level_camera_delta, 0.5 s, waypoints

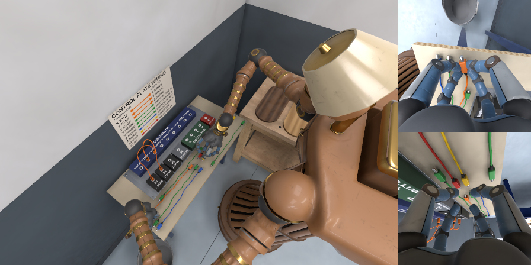R 21 1142 576, -42 86 -28, -11 -36 -93, 42, tips 0 -31 179, 31 0 179, 1 31 178, -31 0 179. L -296 1185 184, 0 100 1, -96 0 -28, 12, tips 0 16 175, 15 -7 175, 3 -16 175, -13 9 173. Base. Camera 1221, -1 84 54, 100 1 0

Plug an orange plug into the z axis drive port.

R500500500500500500499t500500500i500500500m500500499r500500500 L527398531499502500488t501475482i466522472m495536472r528476477 B500500500
